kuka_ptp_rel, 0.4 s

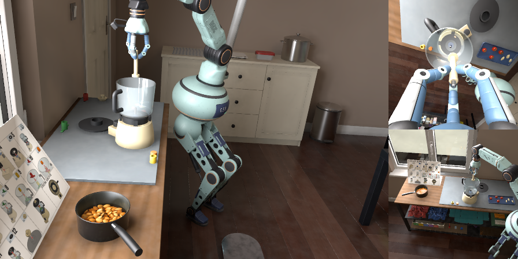R joints 98 39 53 10 88 147, -65 -611 393, 0 -1 -100, -43 90 -1, 11, tips 0 -13 146, 12 7 146, -11 7 145. Torso joints 206. Base. Camera 931 -1665 694, -50 77 -39, 82 57 9

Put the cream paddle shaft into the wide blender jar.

PTP_REL {A1 -1.86, A2 1.13, A3 6.97, A4 0.16, A5 -8.28, A6 0.33}
GRIP(0.0)
